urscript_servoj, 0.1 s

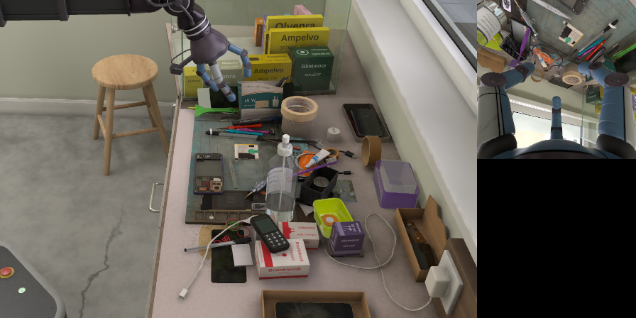R joints 38 103 103 0 -61 -83, 651 -474 226, 38 -30 -87, 70 71 6, 78, tips 0 -47 147, 41 23 147, -41 23 147. Torso joints 721. Camera -179 -1265 865, 59 54 -60, 70 -72 4
servoj([0.6680, 0.103, 0.103, 0.0007, -1.0642, -1.4454])
rq_move(116)
set_thumb([0.000, -0.047, 0.147])
set_index([0.041, 0.023, 0.147])
set_middle([-0.041, 0.023, 0.147])
set_torso([0.721])

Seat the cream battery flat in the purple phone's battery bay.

servoj([0.6680, 0.103, 0.103, 0.0006, -1.0650, -1.4454])
rq_move(115)
set_index([0.040, 0.023, 0.147])
set_middle([-0.040, 0.023, 0.147])
set_torso([0.693])
